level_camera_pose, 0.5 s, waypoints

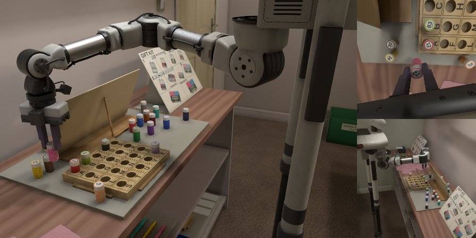R -351 386 736, -1 100 2, 98 1 -17, 25. Base. Camera 525, 0 39 92, 100 1 0
R412597434499600502598501483025 B500500500

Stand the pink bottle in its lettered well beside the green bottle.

R438604444501600502598500483017
